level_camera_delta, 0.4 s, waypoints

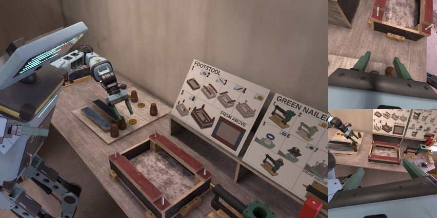R -374 459 604, 63 56 54, 76 -28 -59, 110. L -207 783 1151, 42 78 -47, -75 1 -66, 66. Base. Camera 923, 0 54 84, 100 1 0

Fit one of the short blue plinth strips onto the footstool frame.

R500500500500500500500 L409501622502500502500 B500500500
